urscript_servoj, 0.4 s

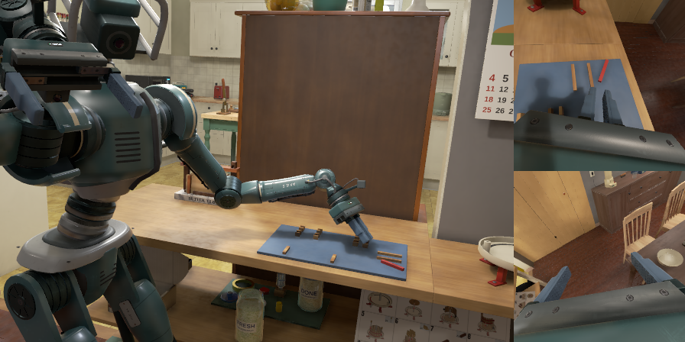R joints 72 107 -20 141 -97 88 61, 325 -408 1271, 80 -34 -50, -40 -91 -2, 110. L joints 23 30 8 76 -129 66 -36, 601 414 868, 68 -25 -69, -34 -94 0, 14. Torso joints 413. Base. Camera 686 -831 1324, -32 92 -22, 94 34 5
servoj([1.2536, 1.8700, -0.3425, 2.4615, -1.6982, 1.5427, 1.0582]) # right
rq_move(0) # right
servoj([0.4097, 0.5254, 0.1332, 1.3341, -2.2564, 1.1480, -0.6259]) # left
rq_move(223) # left
set_torso([0.413])
set_base([0.000, 0.000, 0.0000])

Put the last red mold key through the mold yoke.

servoj([1.2532, 1.8694, -0.3408, 2.4613, -1.6977, 1.5441, 1.0581]) # right
servoj([0.6401, 0.4784, 0.0347, 1.0046, -2.1952, 1.1189, -0.8556]) # left
set_base([0.000, 0.000, 0.0002])
